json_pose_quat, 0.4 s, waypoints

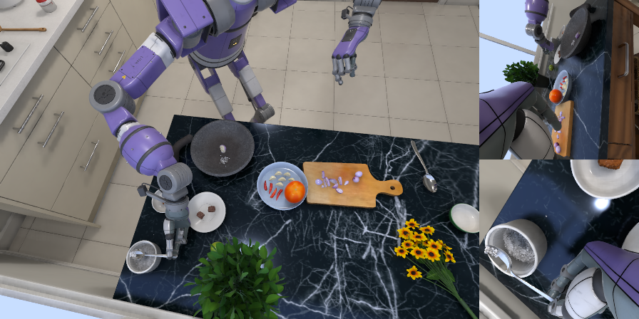R 570 -596 67, 78 -61 -13, -16 0 -99, 0, tips 15 39 124, 24 52 125, 6 51 126, -10 43 55. L 458 150 160, 55 -5 -83, -4 100 -9, 25, tips 15 -19 125, 15 -74 126, 6 -44 74, -10 -40 66. Camera 746 -420 773, -38 19 -91, 58 81 -7
{"right": {"position": [0.570, -0.596, 0.067], "rotation": [0.262, -0.362, 0.659, -0.605], "gripper": 0.000, "thumb": [0.015, 0.039, 0.124], "index": [0.024, 0.052, 0.125], "middle": [0.006, 0.051, 0.126], "ring": [-0.010, 0.043, 0.055]}, "left": {"position": [0.458, 0.150, 0.160], "rotation": [0.285, -0.032, 0.957, -0.038], "gripper": 0.025, "thumb": [0.015, -0.019, 0.125], "index": [0.015, -0.074, 0.126], "middle": [0.006, -0.044, 0.074], "ring": [-0.010, -0.040, 0.066]}}

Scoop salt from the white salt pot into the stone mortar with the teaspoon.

{"right": {"position": [0.565, -0.576, 0.073], "rotation": [0.259, -0.381, 0.646, -0.608], "thumb": [0.014, 0.050, 0.120], "index": [0.022, 0.047, 0.123], "middle": [0.006, 0.045, 0.123]}}
